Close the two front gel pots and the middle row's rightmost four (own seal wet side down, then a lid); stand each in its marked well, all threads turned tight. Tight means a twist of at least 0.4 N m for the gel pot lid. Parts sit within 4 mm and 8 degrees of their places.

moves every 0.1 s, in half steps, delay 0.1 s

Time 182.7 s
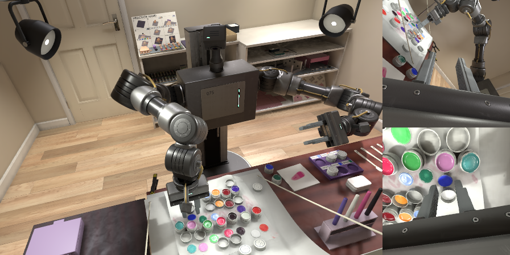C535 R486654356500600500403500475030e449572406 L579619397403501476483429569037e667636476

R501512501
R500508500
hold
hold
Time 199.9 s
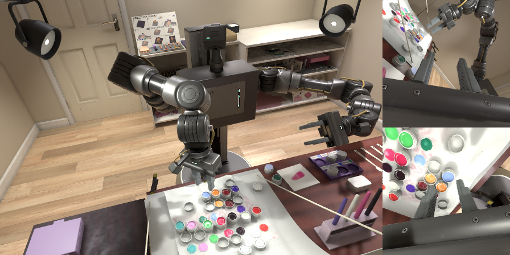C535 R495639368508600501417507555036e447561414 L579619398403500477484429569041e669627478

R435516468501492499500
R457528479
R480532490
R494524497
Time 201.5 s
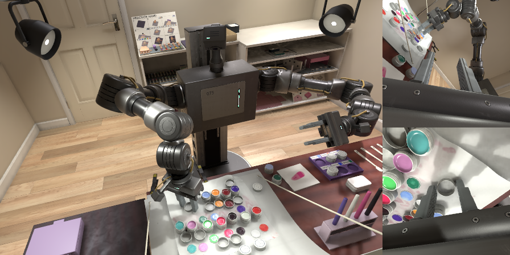C535 R484655362509600500414508551036e435574408 L579619398403500477484429569041e669627478

R500498500500500500491
hold
hold
hold
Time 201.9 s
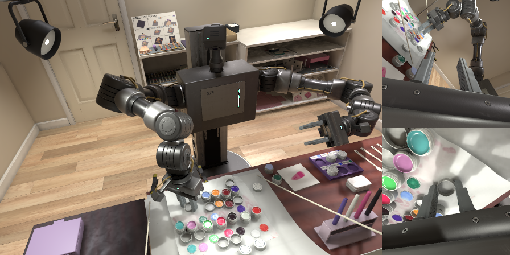C535 R484655362509600500414508551031e435574408 L579619398403500477484429569041e669627478

hold
hold
R500492500 L476500494
R500484500 L451500488
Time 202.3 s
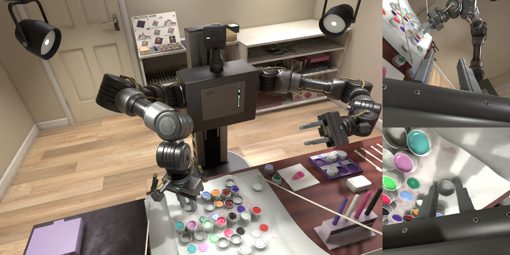C535 R484655362509600500414508551030e435574408 L579619397403500477484429569041e669627478

R499470499 L439500487
R500458500 L444498487e480496466
R501446501 L454498491e483494471
R504442504 L466498493e486496477
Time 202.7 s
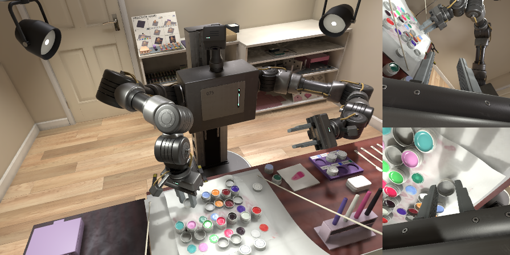C535 R484648362510600500414508551030e436571409 L568618395403500477484429569041e666628472

R523444510502500491500 L480502495
R549446520506500478500
R577452532511500458500
R595454541516500441500
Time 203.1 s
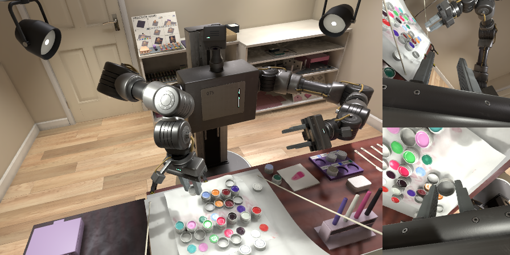C535 R491637365519598503415515551030e437567412 L564619394403500477484429569041e664627468

R606458544518500433500
R608464547518500430500
R611468550519500428500
R611470550518500427500e439614477
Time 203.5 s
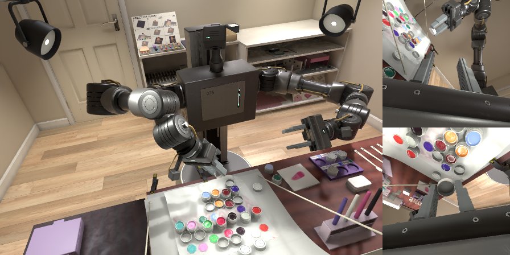C535 R512629374559580513429544555030e424578409 L564619394403500477484429569041e664627468

R609470550518500427500
R607470549519500428500
R604470546518500430500
R598472541518500433500
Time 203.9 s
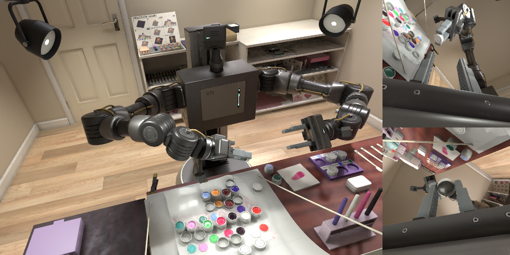C535 R534623384588541521455565561030e416601404 L564618394403500477484429569041e664627468

R584476533516500441500
R573480526513500450500e540590477
R559488518508502467500e539554481
R546496515505502483500
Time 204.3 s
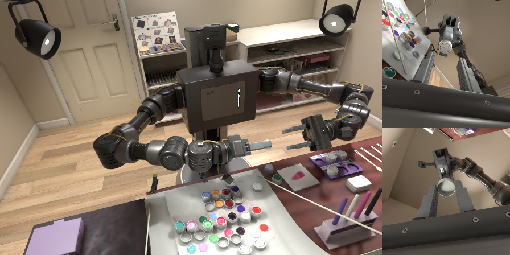C535 R550619391597504524480571568030e422621399 L564619394403500477484429569041e664627468

R526498507
hold
R500500500
hold
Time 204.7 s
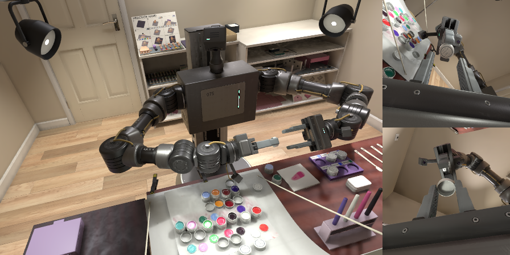C535 R555618392597500523484571569030e426625397 L564618394403500477484429569041e664628468

hold
L474500496
L451498491
L446498488499502501500
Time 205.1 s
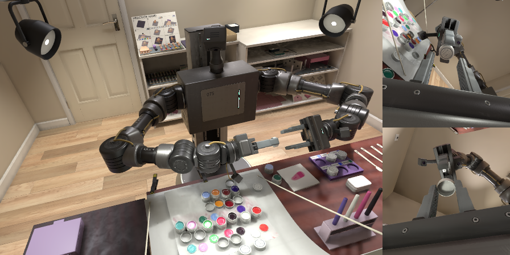C535 R555618392597500523484570569030e426625397 L560618393403500477484429569041e662628465

L461498492
L481500497
hold
L499500499
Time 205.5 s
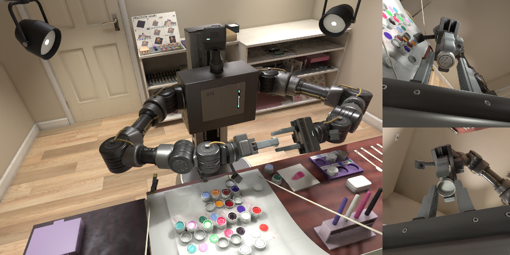C535 R555618392597500523484570569030e426625397 L554618392403499478485429569041e659629462

L499498499500498500460
hold
L501500501500500500500
L501500501
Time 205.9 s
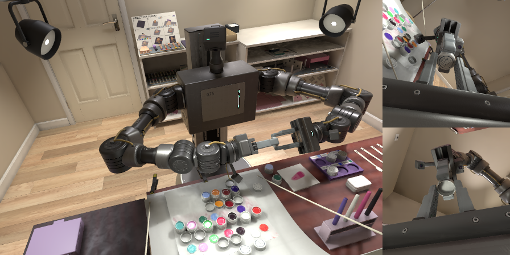C535 R555618392597500523484570569030e426625397 L554618392403499477484429569031e659629462

hold
hold
R500500500500500500511
hold
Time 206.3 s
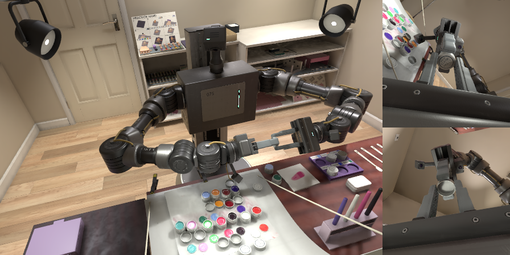C535 R555618392597500523484570569030e426625397 L554618392403499477485429569030e659629462

hold
hold
hold
hold
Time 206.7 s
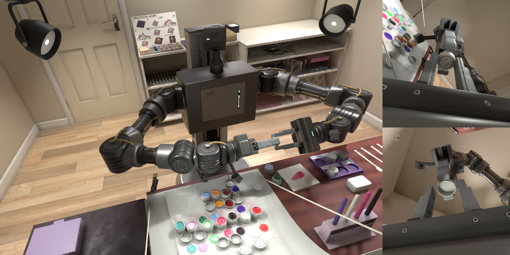C535 R555618392597500523484570569041e426625397 L554618392403499477485429569030e659629462

R489500498
R470500494
R450500490497500500500 L509502502504500490500
R437502489494500500500 L527508509506500473500
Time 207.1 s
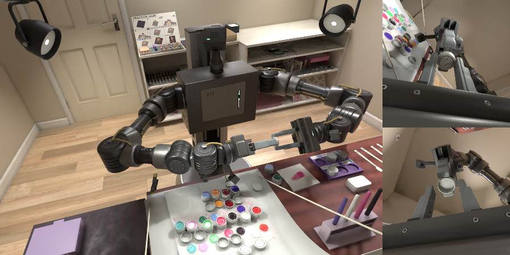C535 R551619391597500523484570569041e424625398 L555619392403499477484429569030e659629462

R437504492476502500500 L537518512510500453500
R449508500448504498500 L535528515515500436500e495374509
R463512505426506498500 L519536515518500424500
R468516509419506500500e463464523 L504540514519500420500
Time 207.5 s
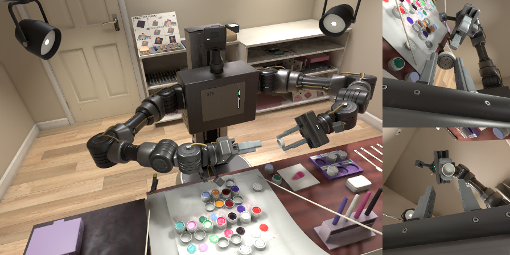C535 R540620390598504520486585550041e414623402 L561623394408534479461433563030e660614464

R471516508418508501500e463470523 L489540512519500420500
R474516511416508500500e466480523 L485538511519500420500
R474518514416508500500e464486524 L483534509516500420500
R477520517416508500500 L486536509517500418500
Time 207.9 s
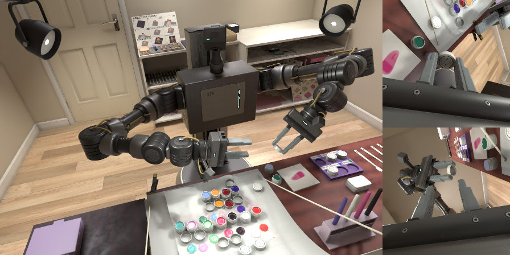C535 R535623392599513510488599495041e406618407 L560631396440579487430456556030e645586458

R478518518419508500500 L488532511519500420500
R481518518418506498500 L489532509519500420500e290414469
R481518518418506498500 L489534509514500434500e319440485
R483518519416508500500 L489538506508500461500e389474491
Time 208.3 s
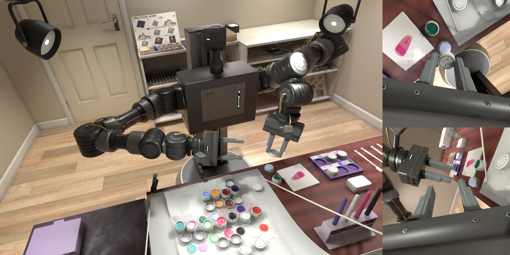C535 R530627395599513497487581443041e400618411 L558637398489599498415492552030e610565450

R484516521416508500500 L492534503
R488516522419508500500
R485514522419508500500
R481514524418508498500
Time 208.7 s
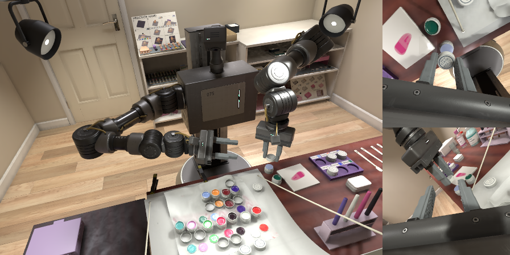C535 R527631399599507485483537409041e396623415 L556642399500600500415500552030e596562448

R484510518436506499500
R493508507466502499500
R500502503489500501500
hold
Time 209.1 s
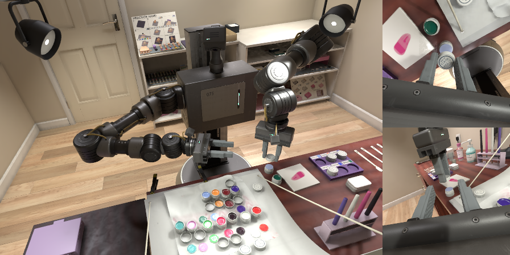C535 R524632402598500480480502402041e393630418 L556642399500600500415500552030e596562448

R501498501
hold
hold
L501512499512500492500
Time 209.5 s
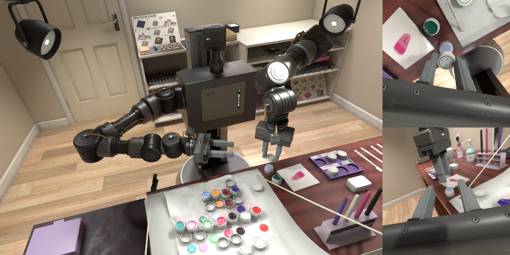C535 R524632402598500480480502402041e393630418 L556642399500600500415499552030e596562448

L501522499523500486500
L497528497530500484500
L497526497529500486500
L498524496518500489500
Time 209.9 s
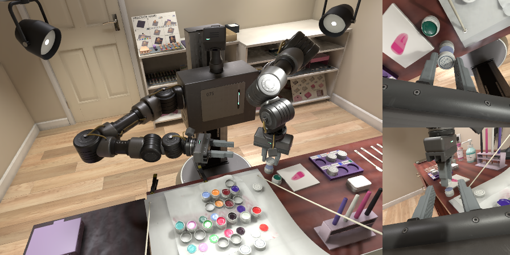C535 R524632402598500480480502402041e393630418 L556646398508598517415498552030e584566445

L498522496e467514495
L500518497
L501512501
hold
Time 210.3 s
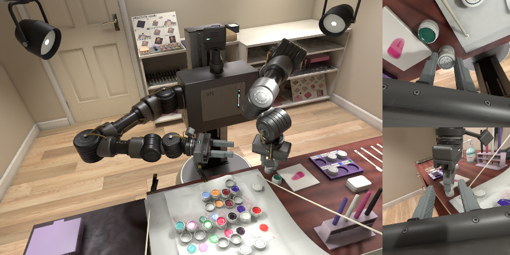C535 R525632402598500480480502402041e393630418 L556650398511597522415498552030e573569443

L502502504
L502500504
L503500506499500501500
L503500503492500506500
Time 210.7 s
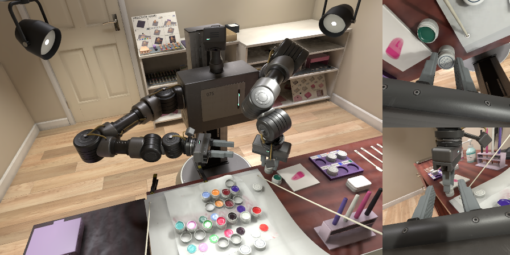C535 R524632402598500480480502402041e393630418 L556651398511597521415498552030e575570442

R500500500 L503502503485500508500
L501500501488500508500
L500500503
hold
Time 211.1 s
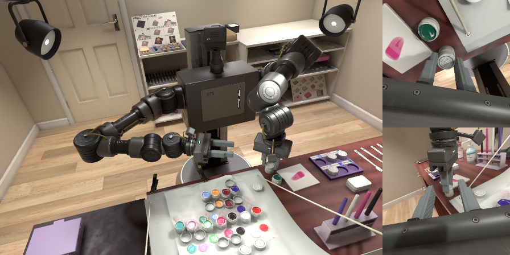C535 R525632402598500480480502402041e393630418 L556651399507599514415498552030e585568443

L501502501
L501502501497500500500
L501504501496500502500
L501504501490500505500
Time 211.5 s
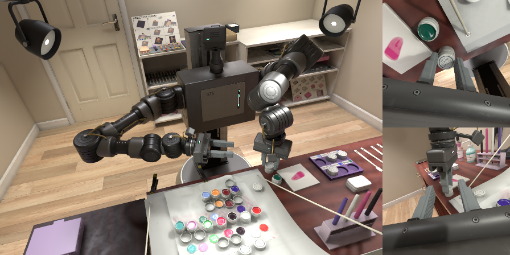C535 R524632402598500480480502402041e393630418 L556652399506599513415499552030e586568443

L501504501485500508500
L501504501482500508500
L501504501485500508500
L499504501490500505500
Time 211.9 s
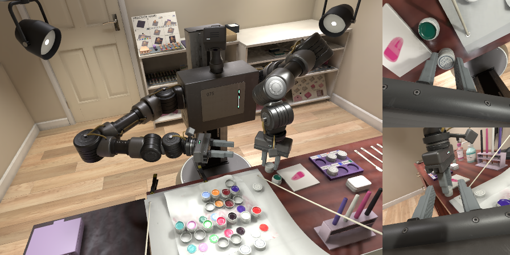C535 R525632402598500480480502402041e393630418 L557652399502600503415500552030e595567444

hold
hold
hold
L500506500
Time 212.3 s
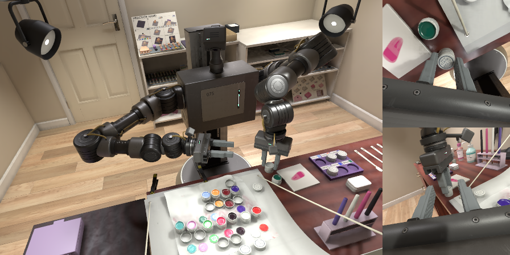C535 R524632402598500480480502402041e393630418 L557652399501600500415501552030e599567445

L500508500501508501500
L500508500501546501500
L500508500500586500500
L500508500500608500500e486482512
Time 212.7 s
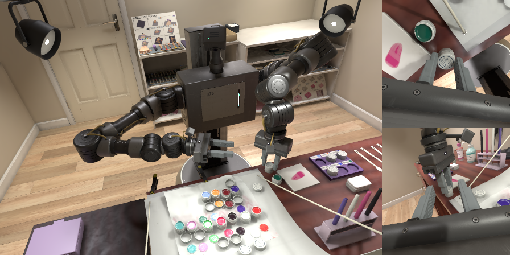C535 R524632402598500480480502402041e393630418 L556652399500600500427500568030e599567445

L500508500500614500500e482480514
L500508500501616499500e481480512
L500508500501618499500e481482512
L501508501500616500500e481482512
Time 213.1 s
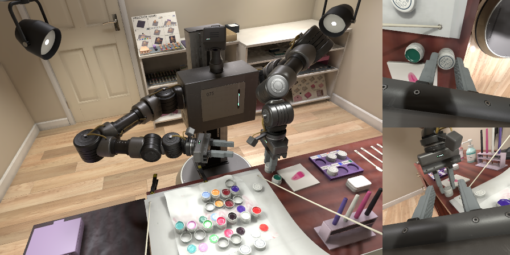C535 R524632402598500480480502402041e393630418 L556653399500600500496500600030e596563448

L501508501500616500500
L501508501500614500500
L501508501501616499500e489494503
L501508501501616499500e497502497
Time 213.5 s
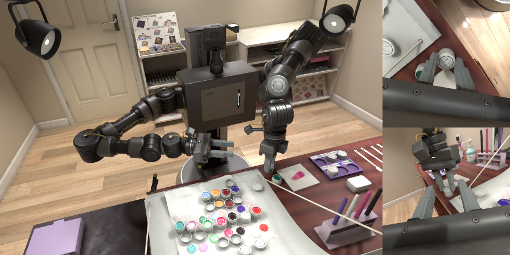C535 R524632402598500480480502402041e393630418 L556653399500600500569500573030e592559451

L501508501500618500500e499502499
L501508501500616500500e501504499
L501508501500616500500e499502499
L503508500501616499500e500504497
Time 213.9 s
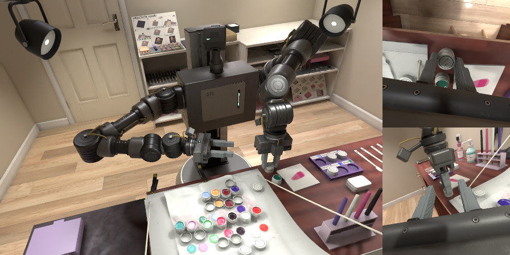C535 R524632402598500480480502402041e393630418 L556653400500600499600500501030e592559451

L503508500501616499500e501504496
L503508500501616499500e500502497
L503508500500616500500e501504496
L503508500500616500500e500502497
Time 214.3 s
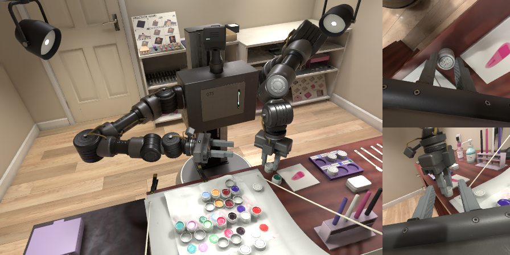C535 R524632402598500480480502402041e393630418 L557653400500600500570500429030e592559451

L501508499501616499500e498504496
L501508499501616499500e498504496
L501508499501610499500e497504497
L503508500500572500500
